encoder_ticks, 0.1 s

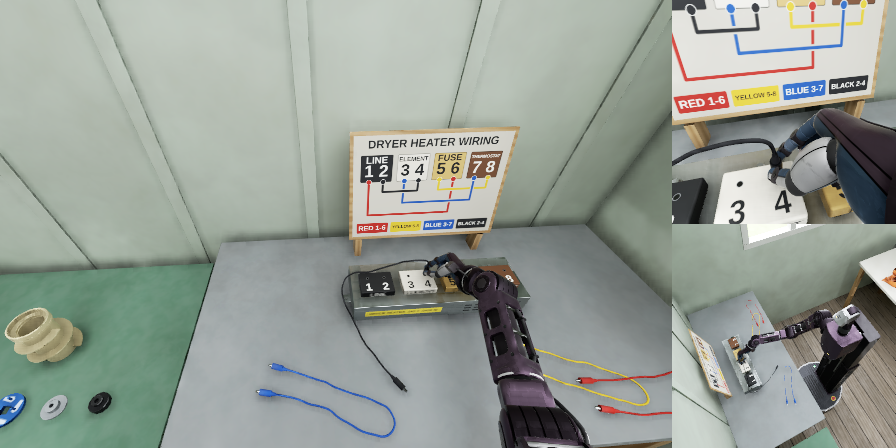R joints 24 21 4 65 48 -42 18, 616 -273 926, 35 59 -73, 87 -48 3, 1, tips 13 30 104, 16 49 106, 6 38 53, -8 36 47, -18 35 43. Torso joints 810. Base. Head -3 42. Camera 133 -7 1538, 74 -4 -67, -5 -100 0
2317,2286,2091,2785,2593,1568,2250,1,13,30,104,16,49,106,6,38,53,-8,36,47,-18,35,43,810,0,0,2048,2012,2527

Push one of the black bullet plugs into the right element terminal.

2321,2285,2090,2776,2597,1568,2247,0,16,50,95,17,27,96,6,38,53,-8,36,47,-18,35,43,810,0,0,2048,2012,2527
